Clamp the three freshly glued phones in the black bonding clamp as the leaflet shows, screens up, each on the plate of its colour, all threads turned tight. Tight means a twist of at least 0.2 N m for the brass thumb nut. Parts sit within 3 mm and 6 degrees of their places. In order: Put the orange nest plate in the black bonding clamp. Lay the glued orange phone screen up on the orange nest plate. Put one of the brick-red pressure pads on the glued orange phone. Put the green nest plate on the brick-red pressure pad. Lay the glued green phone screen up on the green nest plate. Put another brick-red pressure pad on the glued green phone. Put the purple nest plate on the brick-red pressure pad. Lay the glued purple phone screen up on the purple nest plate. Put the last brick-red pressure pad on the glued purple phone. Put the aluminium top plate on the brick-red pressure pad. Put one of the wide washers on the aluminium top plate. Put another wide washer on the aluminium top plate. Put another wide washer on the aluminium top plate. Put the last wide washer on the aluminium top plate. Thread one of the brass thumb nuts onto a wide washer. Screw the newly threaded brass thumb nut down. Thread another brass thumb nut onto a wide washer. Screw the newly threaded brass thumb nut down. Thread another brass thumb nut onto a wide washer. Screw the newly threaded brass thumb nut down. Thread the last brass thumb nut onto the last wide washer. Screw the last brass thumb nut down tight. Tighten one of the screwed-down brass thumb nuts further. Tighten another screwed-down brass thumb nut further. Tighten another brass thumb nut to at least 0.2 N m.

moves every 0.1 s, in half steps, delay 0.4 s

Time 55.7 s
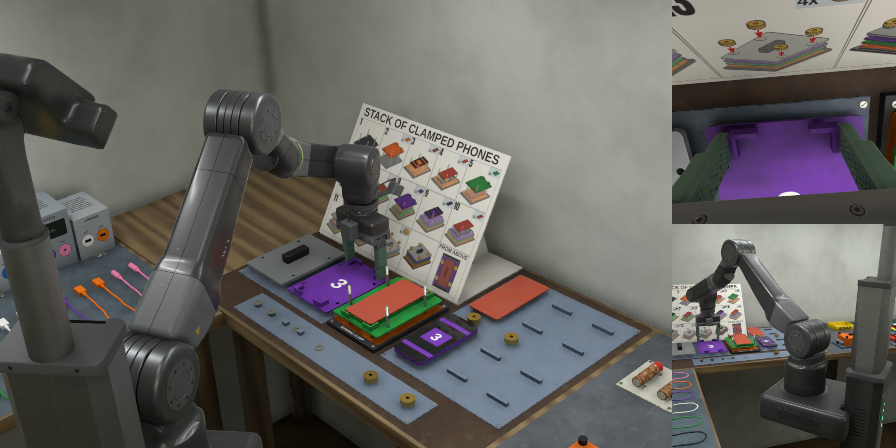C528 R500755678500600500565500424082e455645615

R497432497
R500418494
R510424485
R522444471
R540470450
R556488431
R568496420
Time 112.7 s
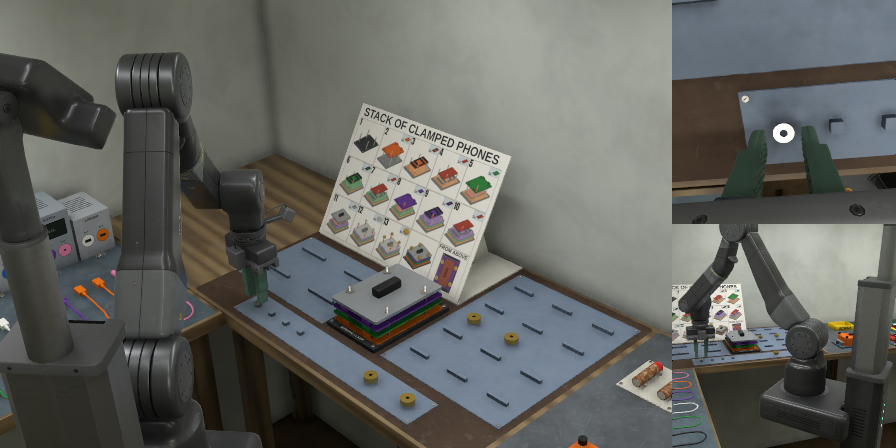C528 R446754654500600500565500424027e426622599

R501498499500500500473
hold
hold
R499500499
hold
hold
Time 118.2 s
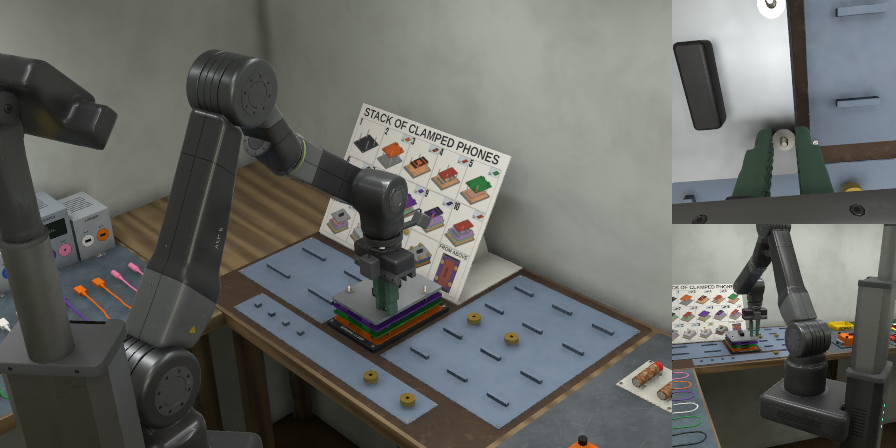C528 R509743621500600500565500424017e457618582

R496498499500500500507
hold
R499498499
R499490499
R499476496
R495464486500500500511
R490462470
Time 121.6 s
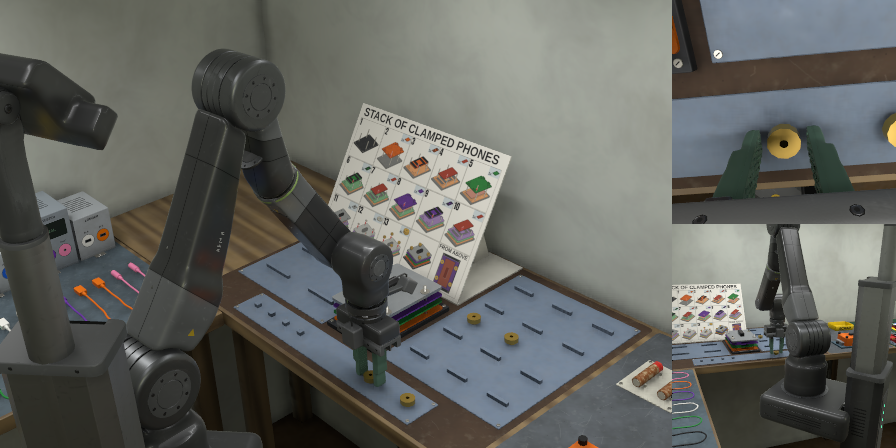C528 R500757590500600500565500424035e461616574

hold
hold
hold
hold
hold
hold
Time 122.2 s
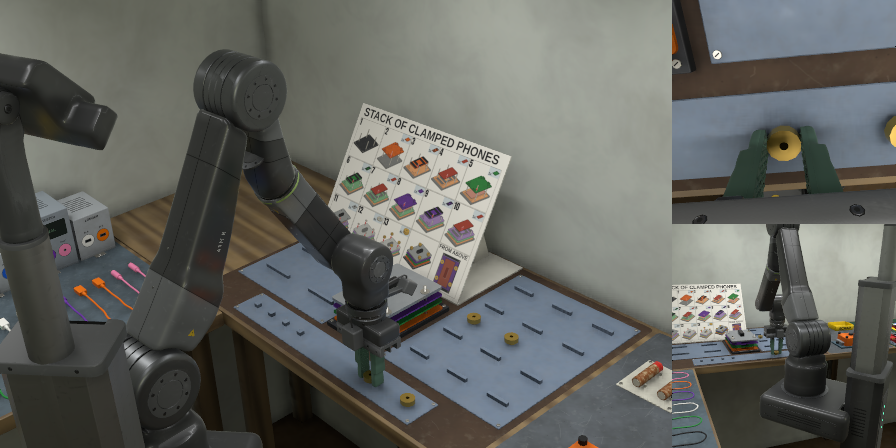C528 R500757590500600500565500424025e461616574

R499482499500460500500
R499462499500418500500
R499438499501402499500
R497424500500400500500
R496422507500400500500
R494432520500400500500
R491456542500400500500
R488478568500400500500
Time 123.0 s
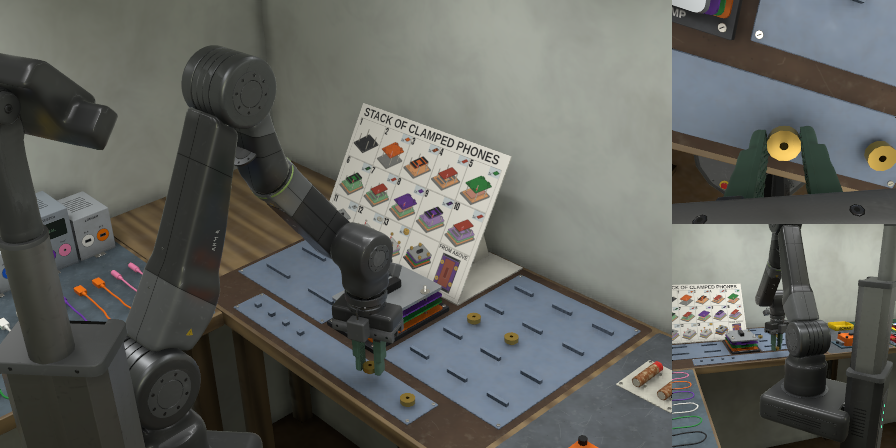C528 R501750590500600500593500463025e456612569

R485494587500402500500
R483498597500402500500
R483500600501400499500
R483500600503400500500
R482498599501402501500
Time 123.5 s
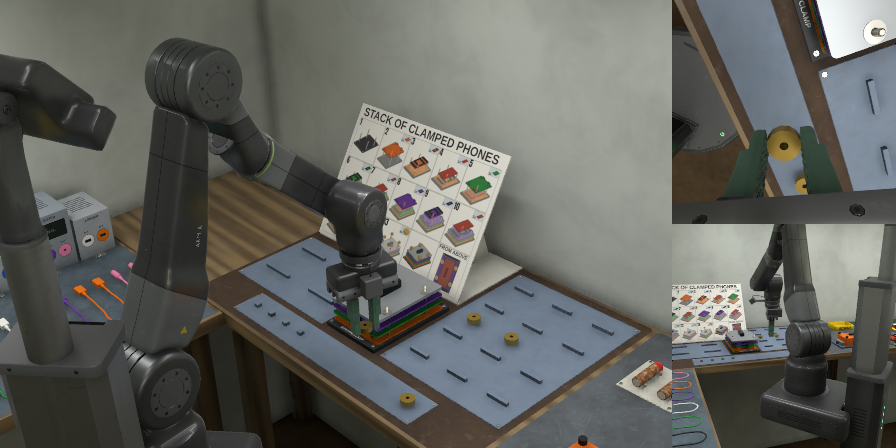C528 R499735599500600500585500552025e447608565

R482498596500402500500
R483500583501400499500
R489502566503400500500
R494510540501402501500
R497516517500408500500
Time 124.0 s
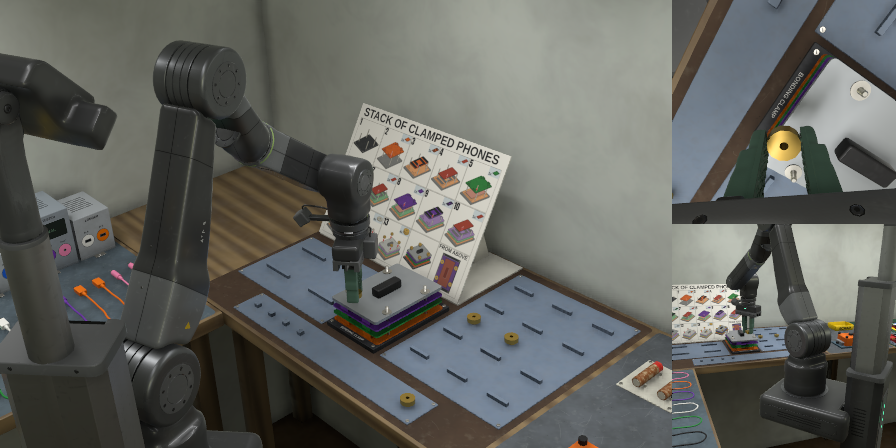C528 R495735626500600500510500599025e447613578

R497510506501442499500
R497502500
R497498497501496501500
hold
hold
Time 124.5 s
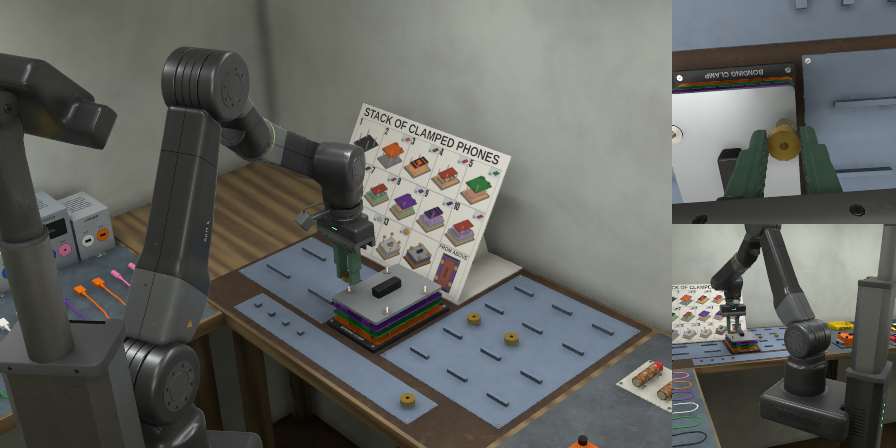C528 R492738641500600500424500565025e447618588

R500500497
R500502497
R500506497
R499508499
R499508499
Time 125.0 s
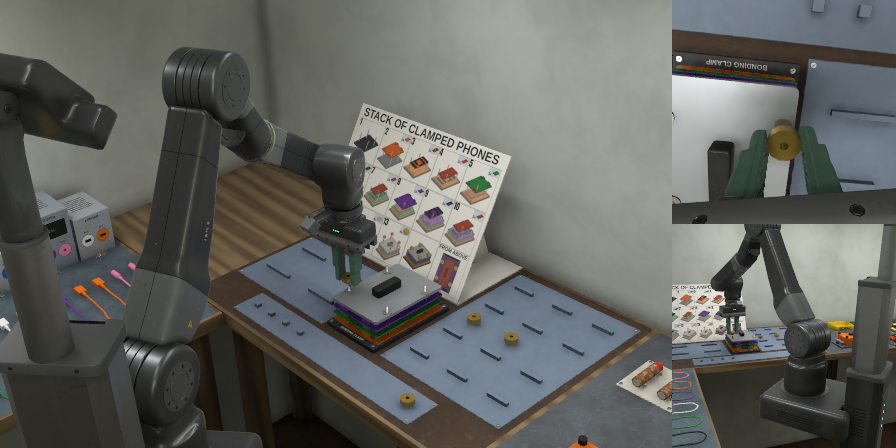C528 R492738641500600500421499562025e447618588

R499508499
R499508499
R499508499
R499506499
R499504499
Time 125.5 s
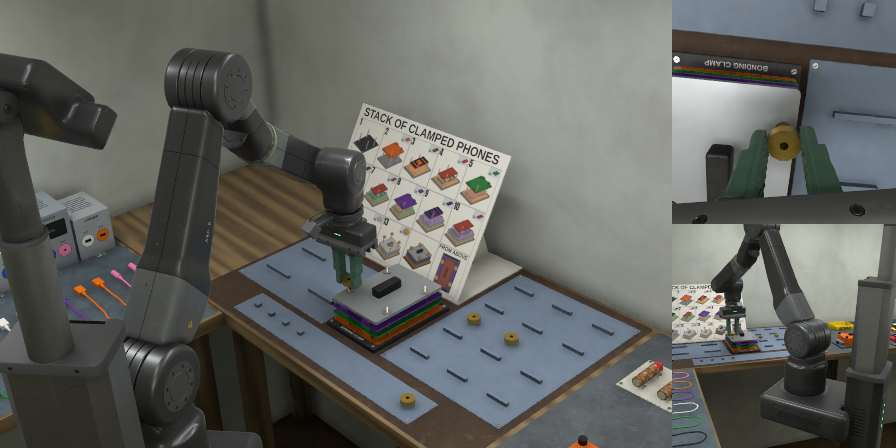C528 R492740641500600500422499562025e448619589

R499502499
hold
hold
R499502499500550500500
R499502499500600500500
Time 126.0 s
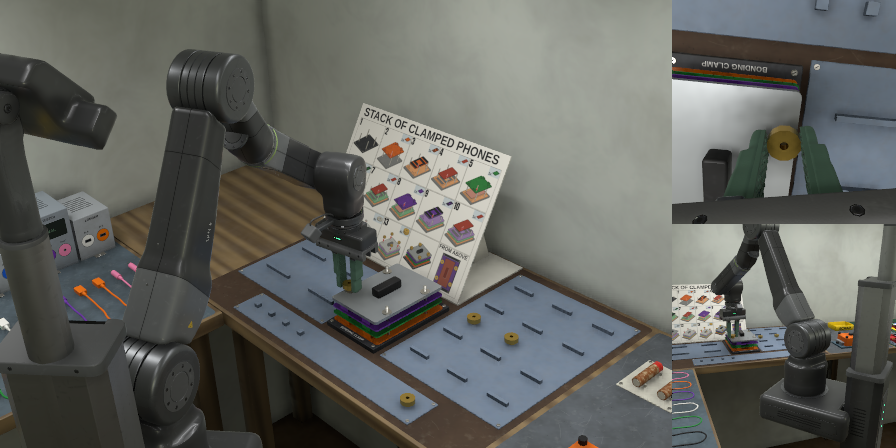C528 R492742641500600500422500562025e448620590

R499502499500620500500
R499502499500622500500
R499502499500622500500
R499502499500622500500
R499502499500622500500
R499502499500624500500
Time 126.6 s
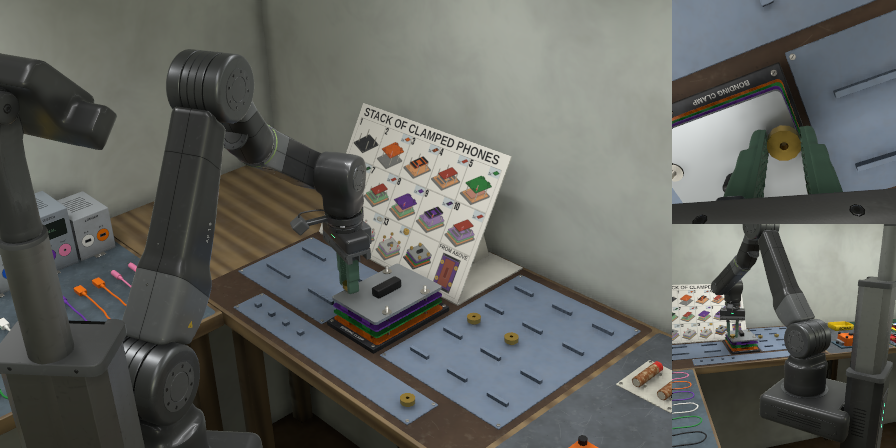C528 R492742641500600500468500595025e448620590

R499502499500624500500
R499502499500622500500
R499502499500622500500
R499502499501622501500
R499500499501622501500
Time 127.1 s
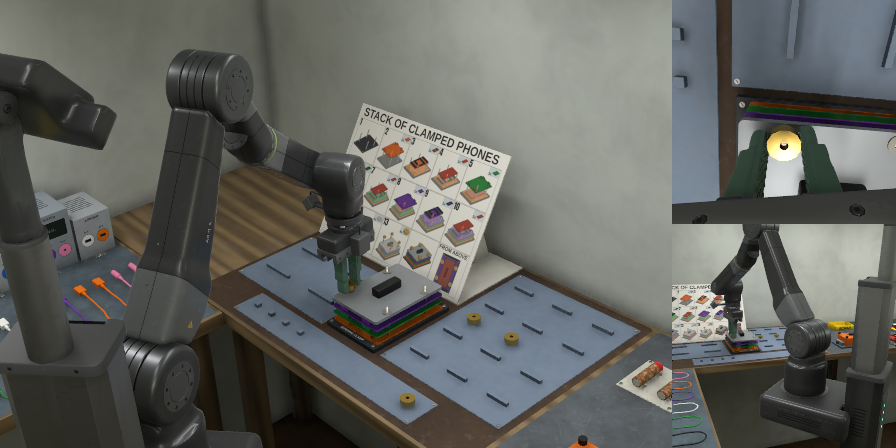C528 R492742641500600500571499570025e448620590

R499500499500622500500
R499500499500622500500
R499500499501622501500
R499500499501622501500
R499500499501622501500
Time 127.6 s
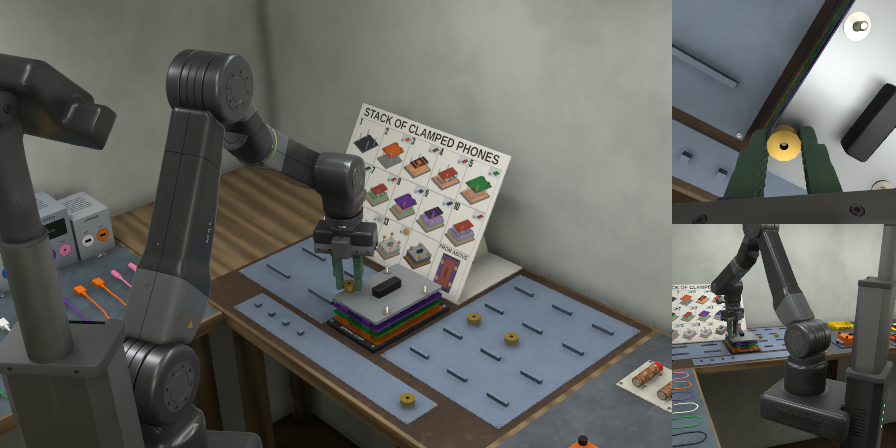C528 R492742641501600500590500456024e448620590

R499500499501620501500
R499500499500620500500
R499500499500622500500
R499500499500622500500
R499500499500620500500
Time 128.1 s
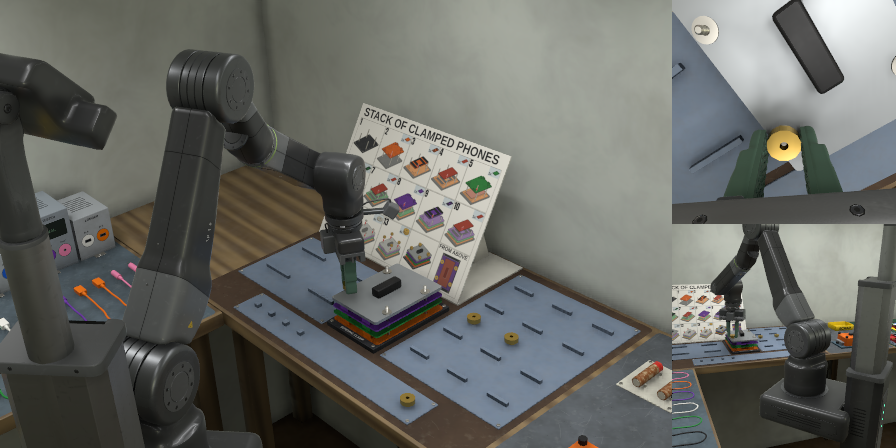C528 R492742641500600500510500400024e448620590

R499500499500620500500
R499500499500622500500
R499500499500614500510
R499500499500572500508
hold
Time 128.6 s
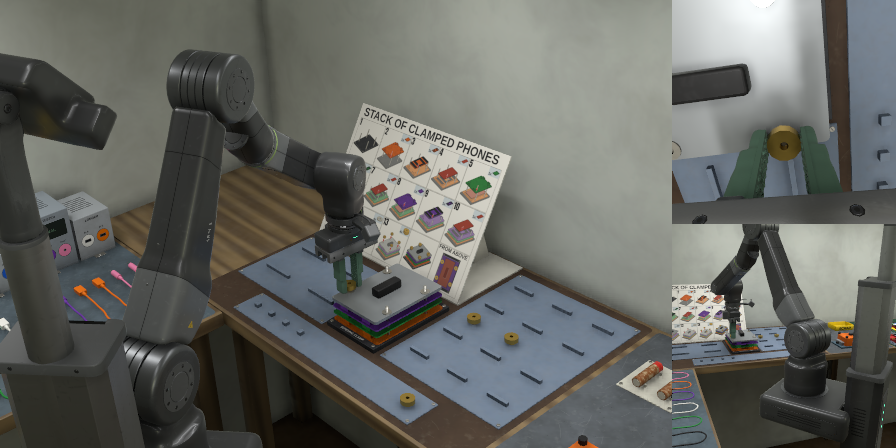C528 R492742641500600500415500448024e448620590

R499500499500504500500
R499498499
hold
hold
hold
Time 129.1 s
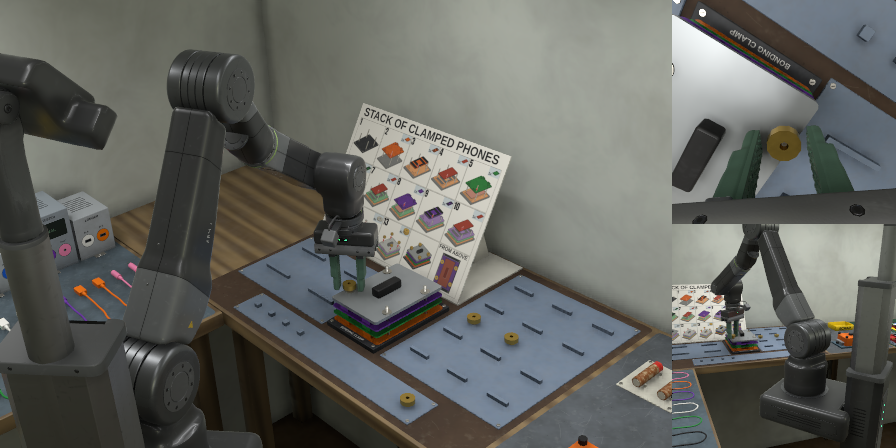C528 R492742641500600500402500522032e449620590

hold
R499498499500450500500
R499498499501400499500
R499498499501380499500
R497498497500380500500
R499500499500380500500
R499500499500378500500
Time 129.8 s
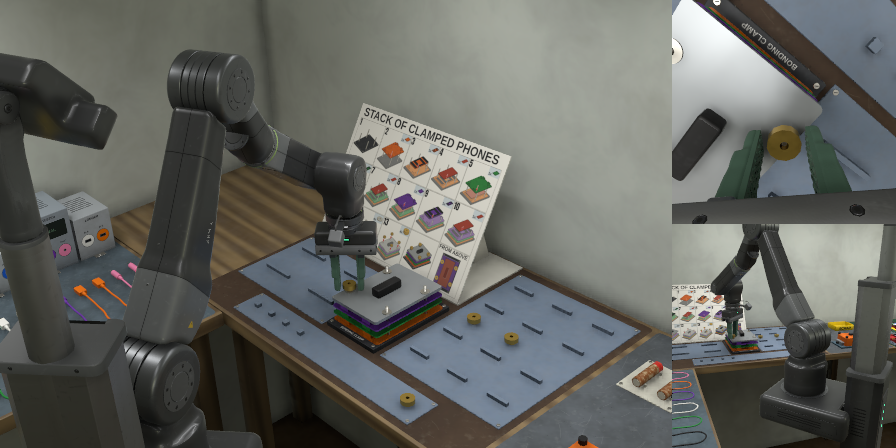C528 R492742641500600500400500497032e448620590

R499498499500378500500
R499498499500380500500
R499498499500380500500
R499498499500378500500
R499498499500378500500
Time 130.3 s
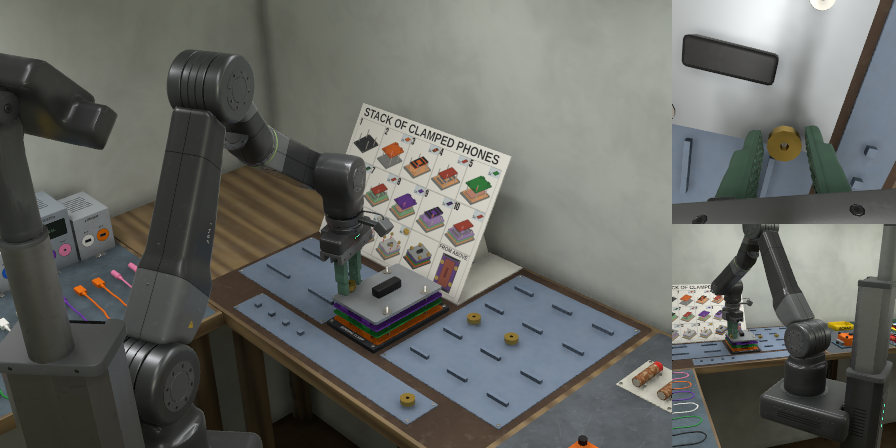C528 R492742641500600500469500405032e448620590

R499498499500380500500
R499500499500380500500
R499500499501378499500
R499498499501378499500
R497498497500380500500
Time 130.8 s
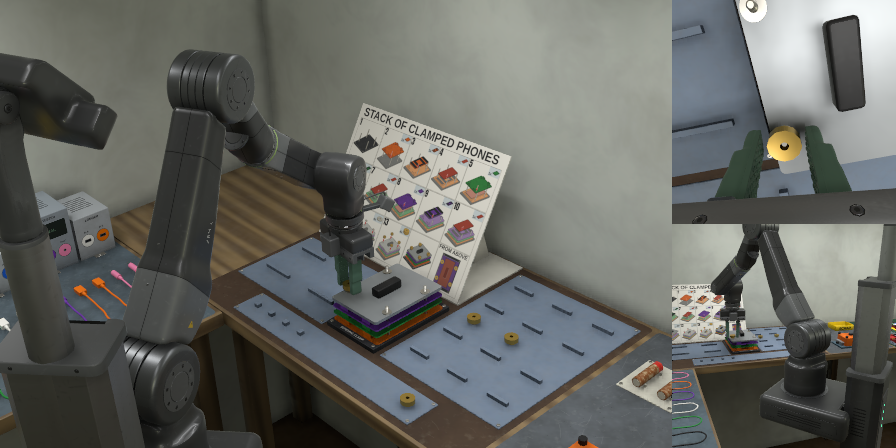C528 R492742641500600500572500431032e448620590

R499498499500380500500
R499498499500380500500
R499498499500378500500
R499498499501378499500
R499498499501380499500
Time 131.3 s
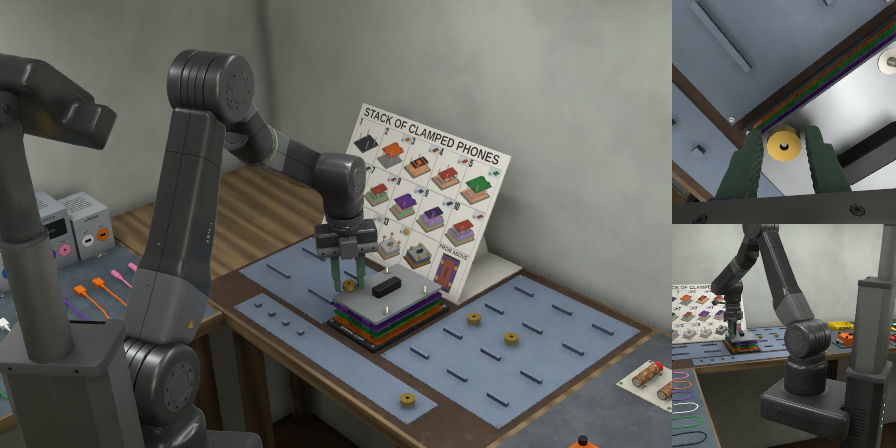C528 R492742641500600500597500524032e448620590

R497498497500380500500
R499500499500378500500
R499500499501378499500
R499498499501380499500
R499498499500388500484
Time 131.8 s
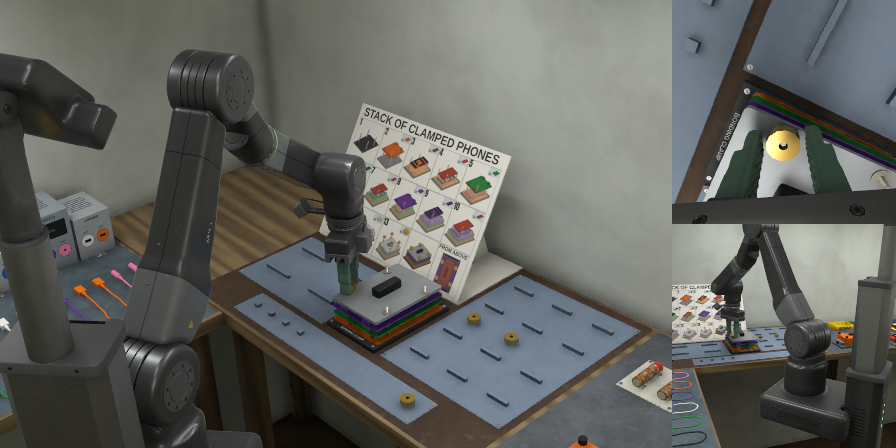C528 R492742641500600500521500598032e448620590

R499498499500428500500
hold
hold
R499498499500500500500
hold
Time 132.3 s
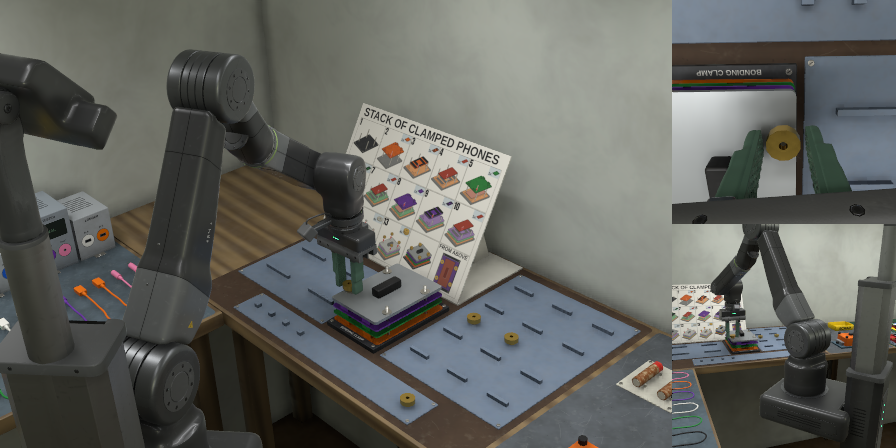C528 R492742641500600500423500564032e448620590

hold
R499498499500500500490
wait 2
R499498499500550500500
R499498499500600500500
R499498499500620500500
R499498499500620500500
R499498499500620500500
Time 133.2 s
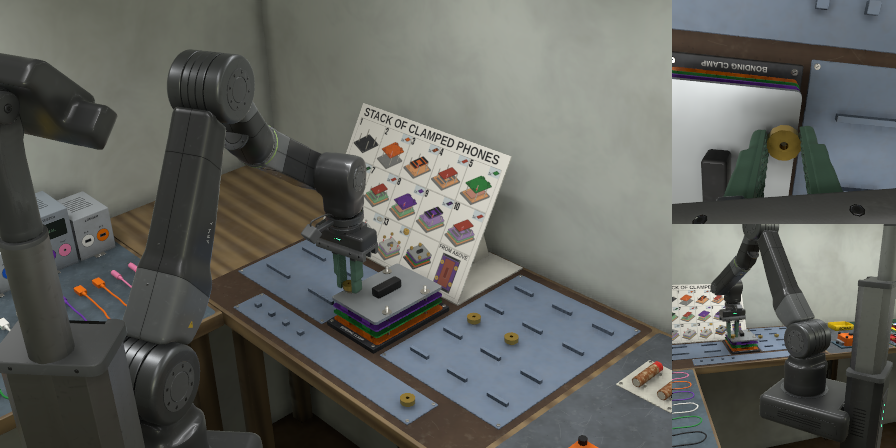C528 R492742641500600500424500565024e448620590

R499498499500622500500
R499498499500622500500
R497498500500620500500
R497498500500620500500
R497498500500622500500
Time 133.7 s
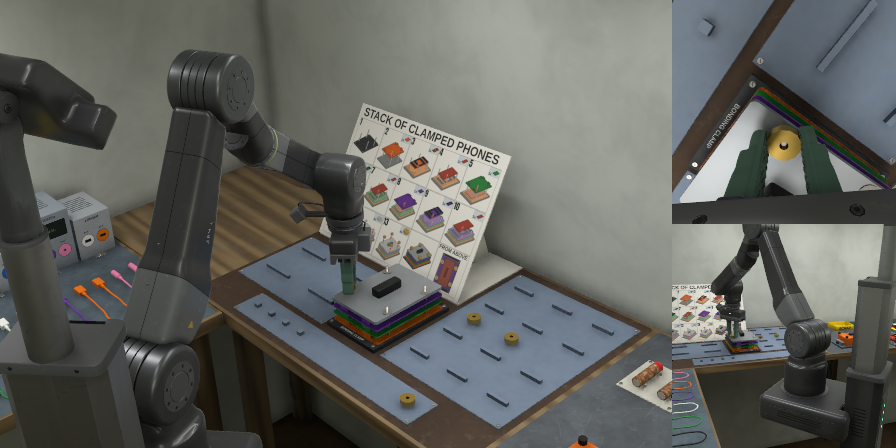C528 R492742641500600500524500597024e448620590

R497498500500622500500
R499498499500622500500
R499498499500620500500
R499498499500620500500
R499498499500622500500
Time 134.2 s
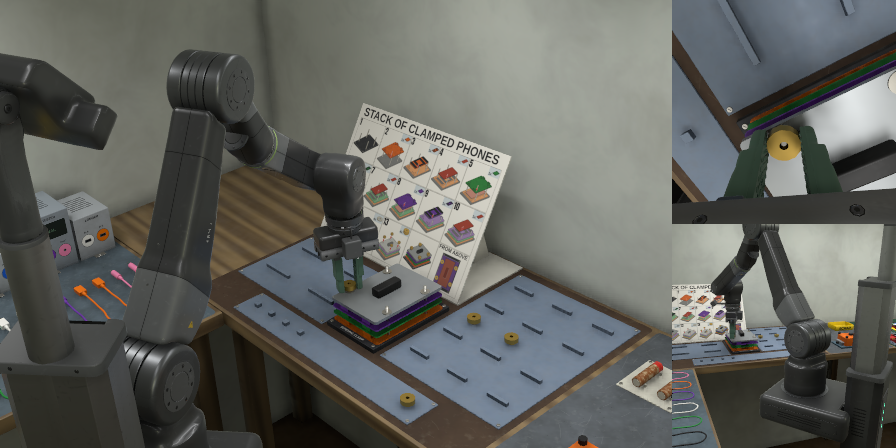C528 R492742641500600500598500521024e448620590

R499498499500622500500
R499498499500620500500
R499498499500620500500
R499498499500622500500
R499498499500622500500
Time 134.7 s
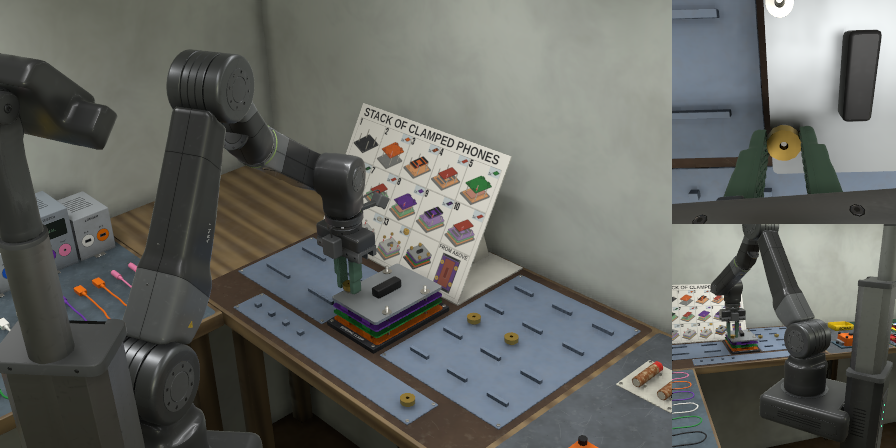C528 R492742641500600500552500414024e448620590

R499498499500622500500
R499498499500620500500
R499498499500620500500
R499498499500622500500
R499498499500622500500
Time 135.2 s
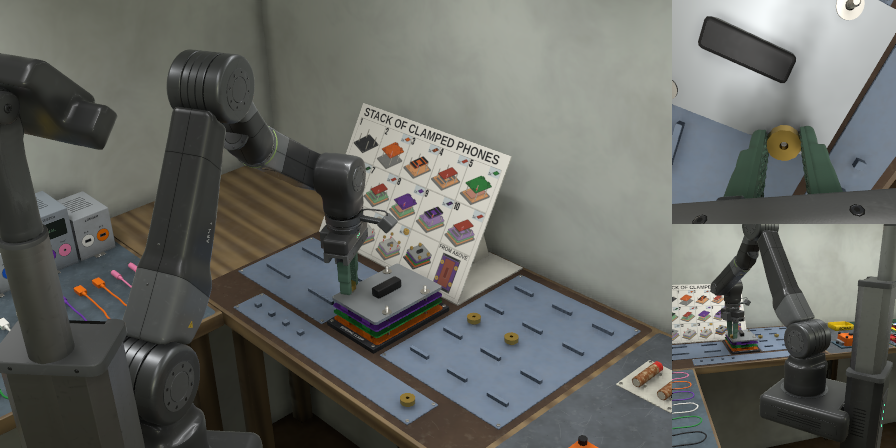C528 R492742641500600500445500416024e448620590

R499498499500612500510
R499498499500570500509
R499498499500526500500
hold
R499498499500500500500
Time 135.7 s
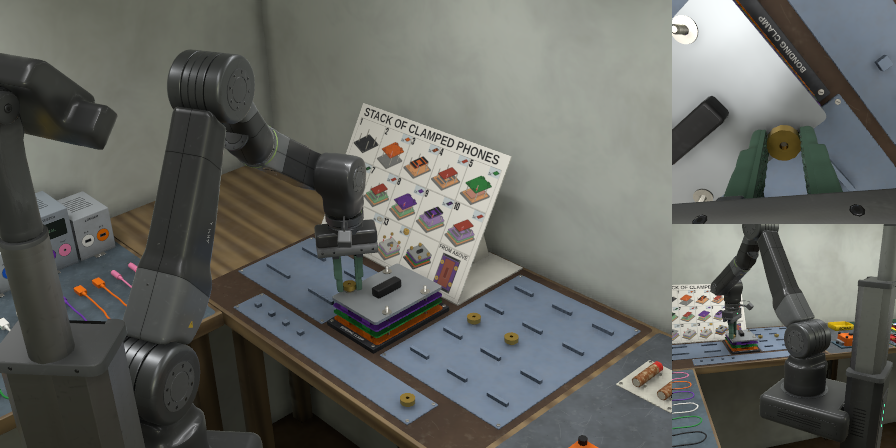C528 R492742641500600500400500501024e448620590

hold
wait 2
R497498497500452500500
R497498497500402500500
R499498499500382500500
R499500499500382500500
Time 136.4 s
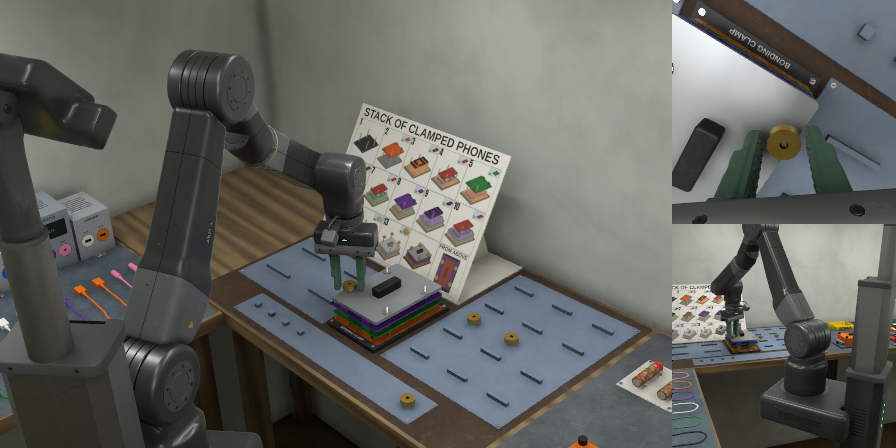C528 R492742641500600500402500522033e449620590

R499500499500382500500
R499498499500382500500
R499498499500382500500
R499498499500382500500
R499498499501380501500
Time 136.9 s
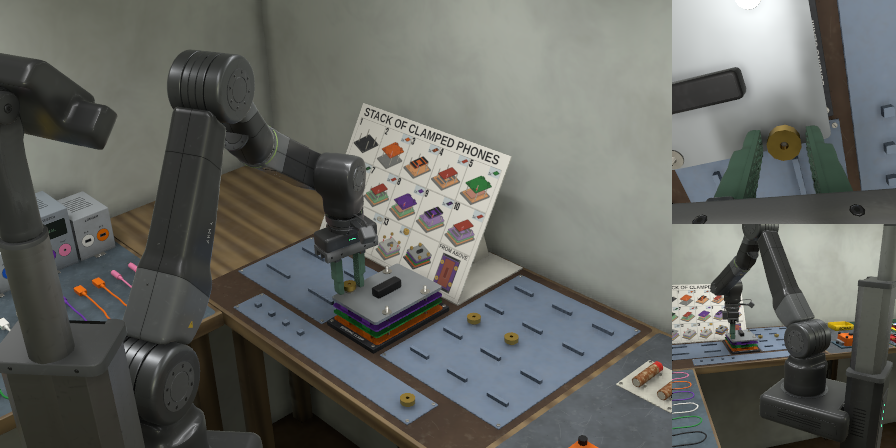C528 R492742641500600500422500437033e448620590

R499498499501380501500
R499498499500382500500
R499498499501382499500
R499498499501382499500
R499498496500382500500
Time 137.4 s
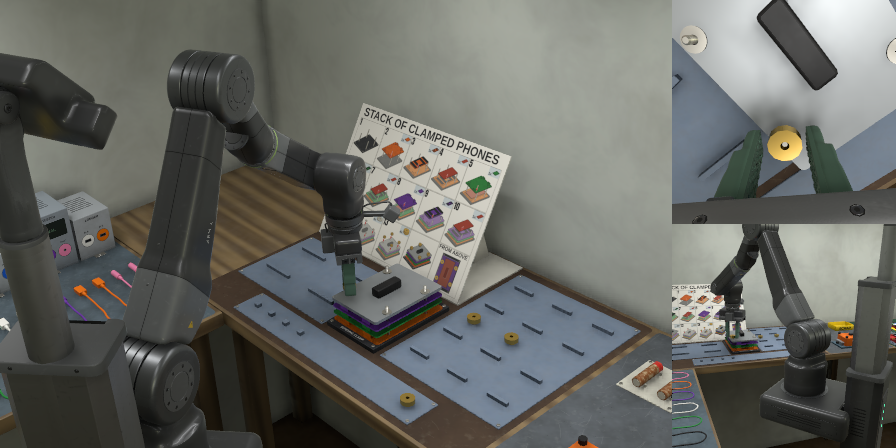C528 R492742641500600500521500402033e449620590

R499500499499380499500
R499500499500380500500
R499498499500382500500
R499498499500382500500
R499498499501382499500
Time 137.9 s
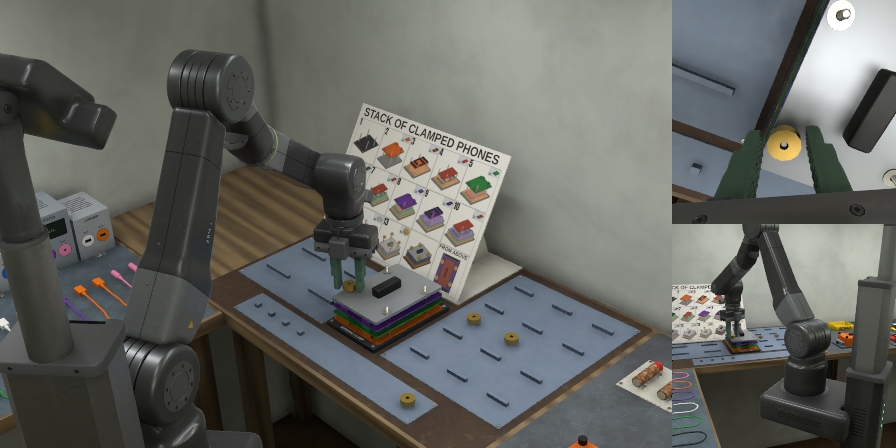C528 R492742641500600500596500474033e448620590

R499498499501390499483
R497498497500430500500
R497498497500474500500
hold
hold
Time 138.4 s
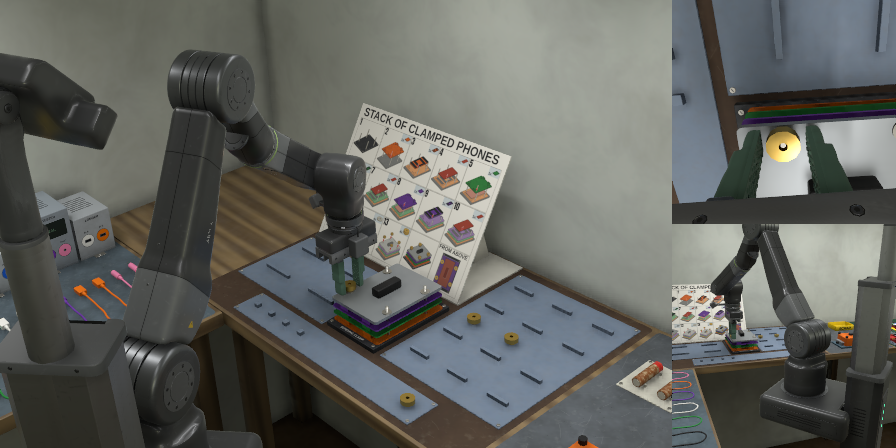C528 R492742641500600500560500580033e448620590

hold
R499498499500550500500
R499498499500598500500
R499498499500618500500
R499498499500620500500
R499498499500620500500
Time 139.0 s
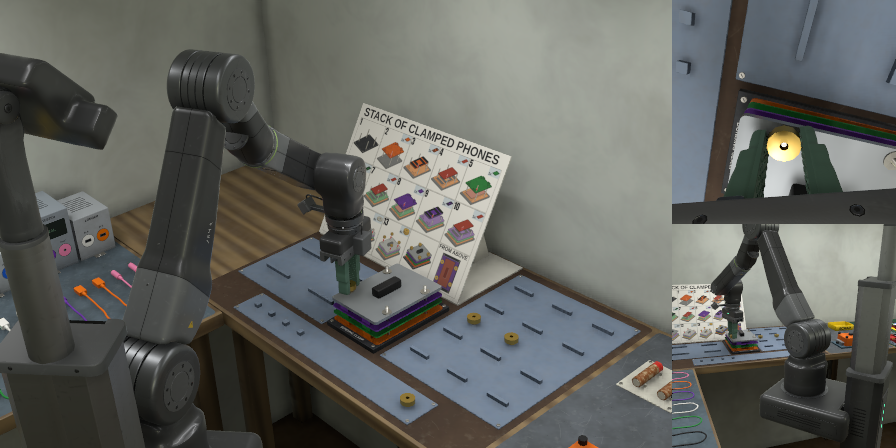C528 R492742641500600500554500584024e448620590

R499498499500620500500
R499498499500620500500
R499500499500618500500
R499500499500618500500
R499500499500620500500
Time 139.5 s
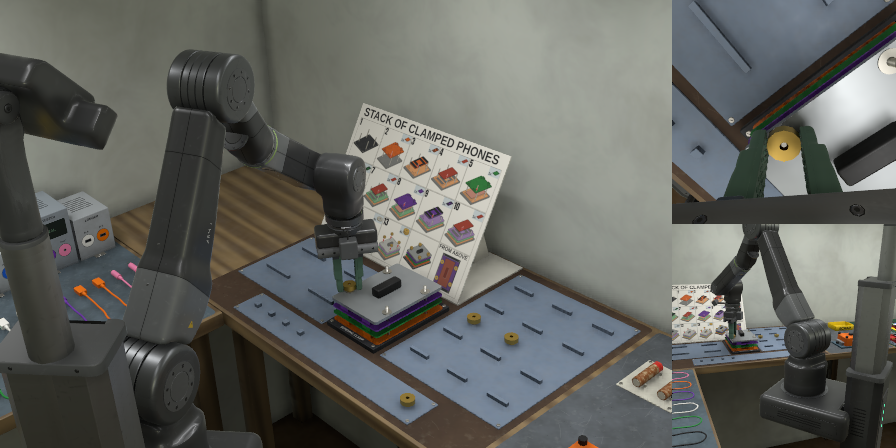C528 R492742641500600500600500502024e448620590

R499500499500620500500
R499498499500620500500
R499498499500620500500
R499498499500620500500
R499500499500620500500
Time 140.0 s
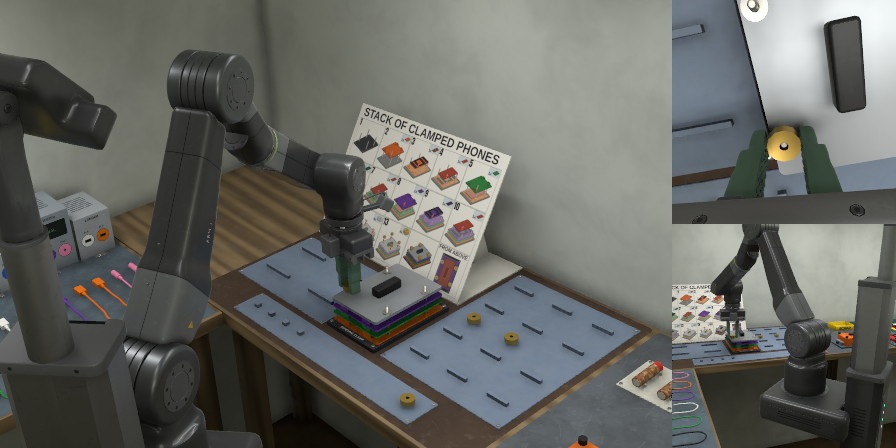C528 R492742641500600500537500407024e448620590

R499500499500620500500
R499498499500620500500
R499498499500620500500
R499498499500620500500
R499498499500612500510
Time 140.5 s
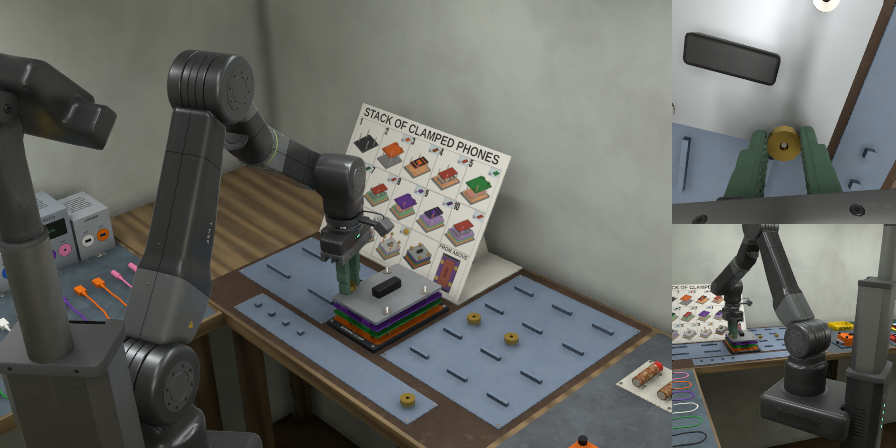C528 R492742641500600500442500419024e449620590

R499498499500570500509
R499498499500526500500
hold
hold
hold
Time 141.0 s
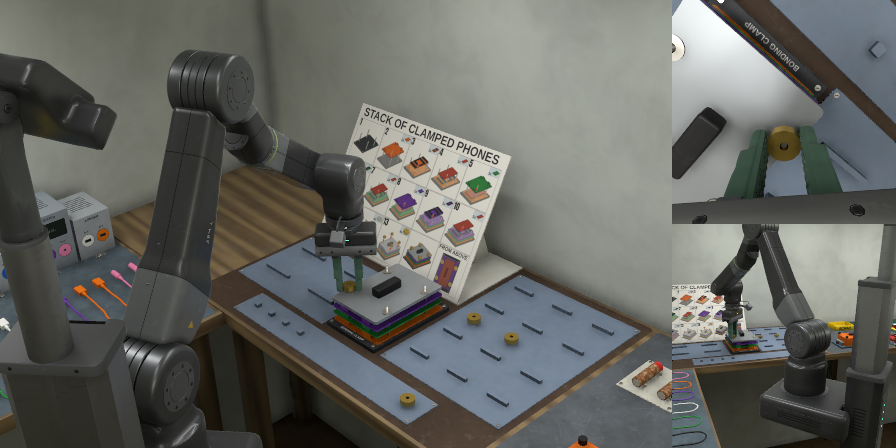C528 R492742641500600500401500514024e449620590

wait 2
R501484499500468500500
R506468497500438500500
R524464493501426499500
R545470489501424499500
R569484485500424500500
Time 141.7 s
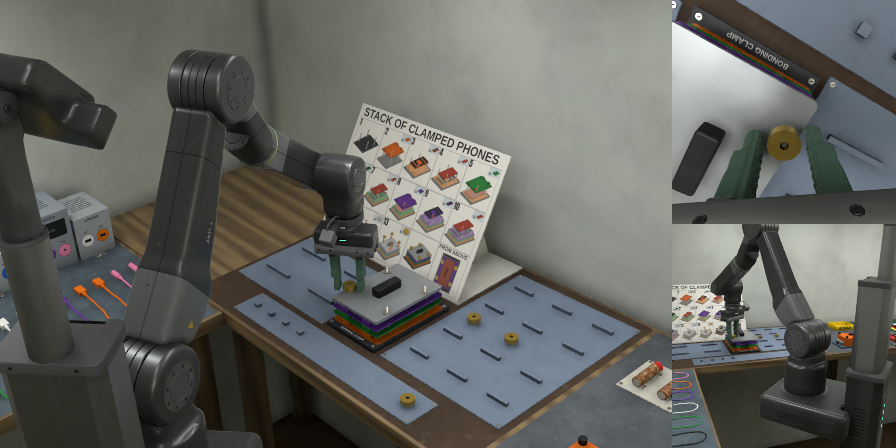C528 R492742641500600500403500525033e449620590

R587494483500424500500
R595500480500424500500
R596500479500424500500
R598498480500424500500
R598498480500424500500
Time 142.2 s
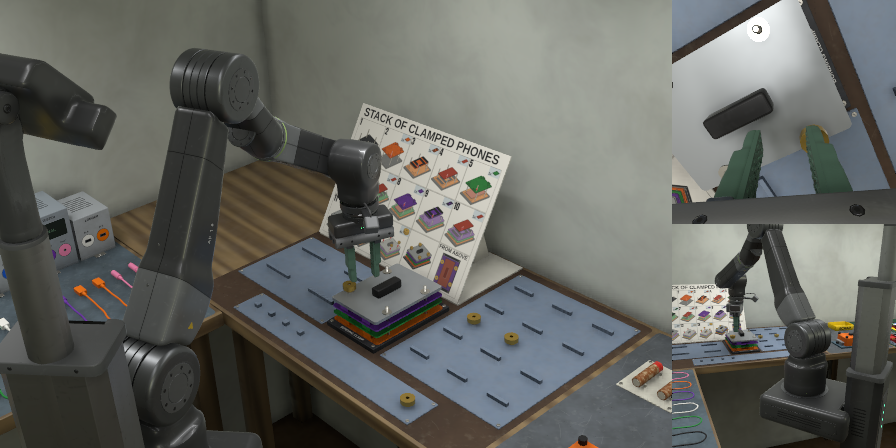C528 R504736639500600500410500456033e454620587

R596498479500424497500
R594500479500424497500
R582504481500424500500
R567514485500424500500
R541534491501424499500
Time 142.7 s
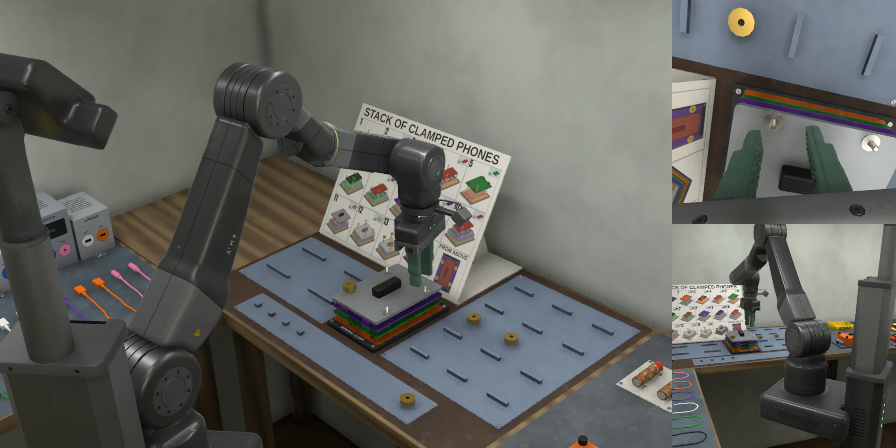C528 R531736634499600500460500408033e470628588

R518548496501424499500
R506544497500424497500
R500530497500430497500
R496514499500456500500
R497504500500484500500
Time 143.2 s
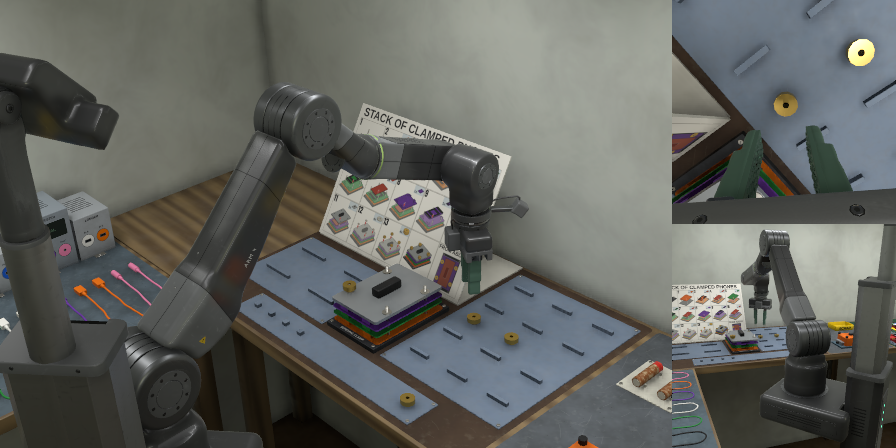C528 R549741631499600500530501404033e481637589

hold
hold
R497512497500500500500
R497526497
R497534497
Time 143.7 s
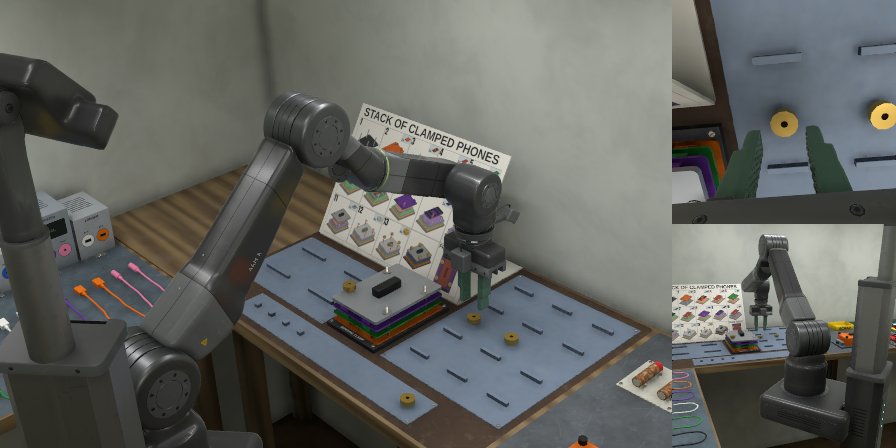C528 R549747631500600500565500424033e482639591

R497532497
R497528497
R497520497
R497510500
hold
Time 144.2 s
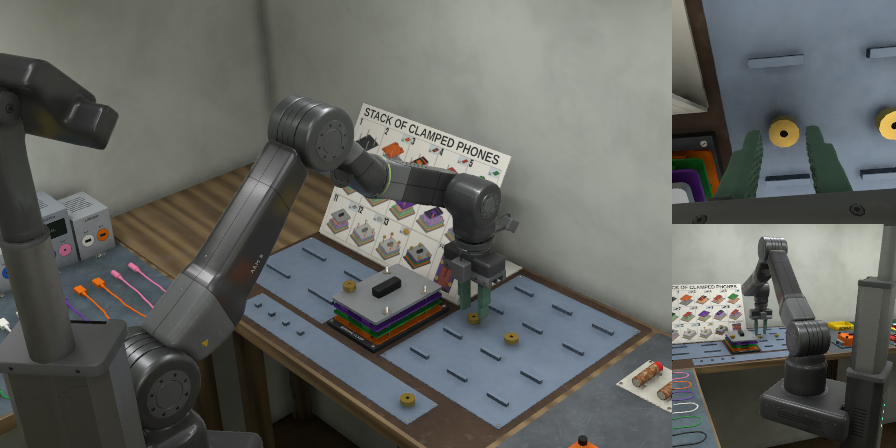C528 R549753631500600500565500424033e483641592

hold
R499498499500500500483
hold
hold
hold
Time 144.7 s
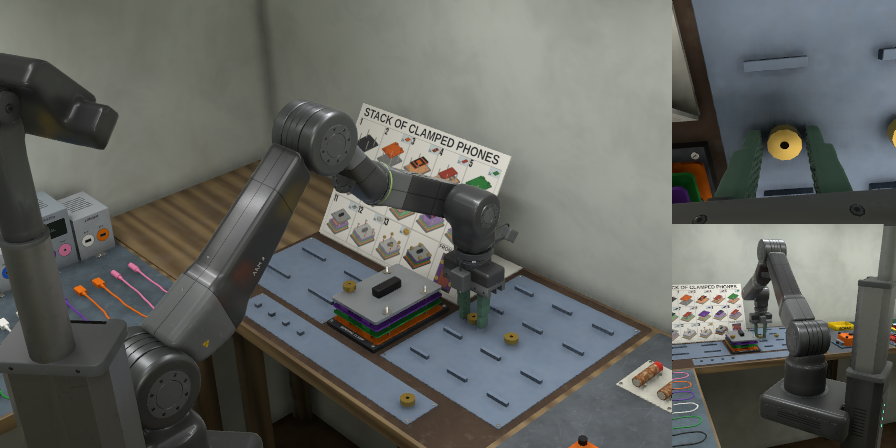C528 R549757631500600500565500424033e484643593

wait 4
R499484499500458500490
R499470499500414500500
R499454499501396499500
R497444497501396499500
R497434497500396500500
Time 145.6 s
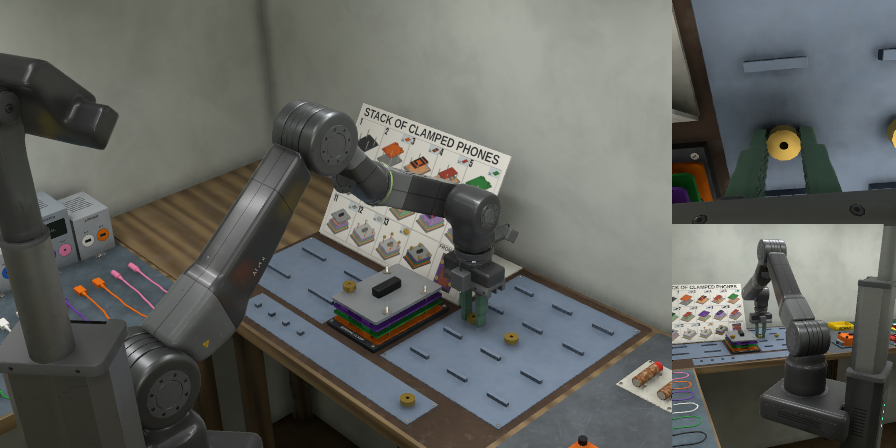C528 R549757631500600500568500426024e484643593

R496430499500396500500
R486442503500396500500
R473456507500396500500
R455474514499396499500
R440486516500396500500
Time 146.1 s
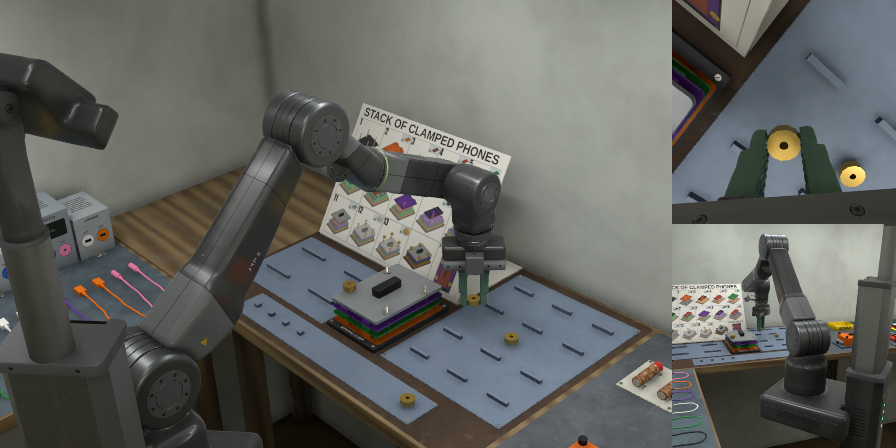C528 R549745630500600500600500503024e481638590

R432494519500396500500
R433498518500396500500
R443500516500396500500
R457504511501396501500
R476510507501396501500
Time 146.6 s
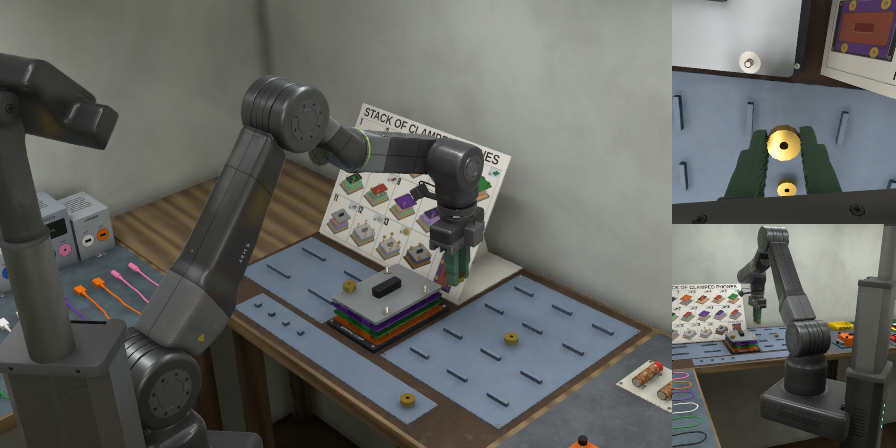C528 R539735634500600500546500589024e471629588

R487514501500404500500
R496510499500440500500
R499500499501478499500
R499496499501496499500
hold
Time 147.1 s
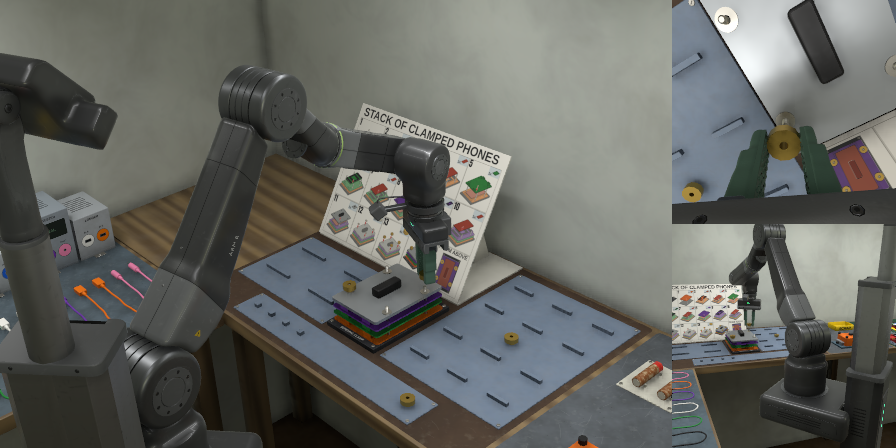C528 R528737637500600500453500589024e467628590

hold
R499502499
R499506499
R499508499
R497508497
